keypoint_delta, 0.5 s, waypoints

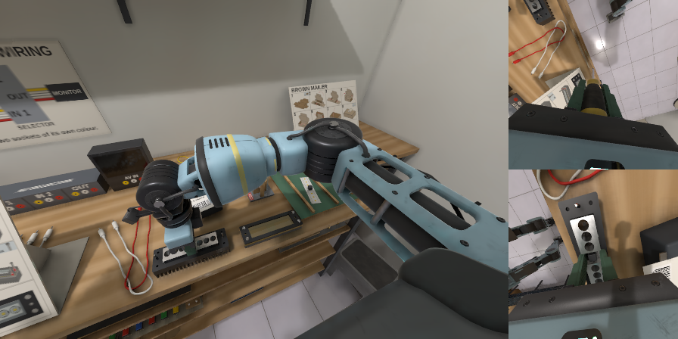R -162 420 214, 0 100 -1, -35 1 94, 25. L -381 212 18, 0 100 1, -24 1 -97, 29. Base. Head -21 39. Camera 472, 0 63 77, 100 0 0

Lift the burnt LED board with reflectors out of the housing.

R500499500491500523509500477 L500500500507499528493500472 B500500500
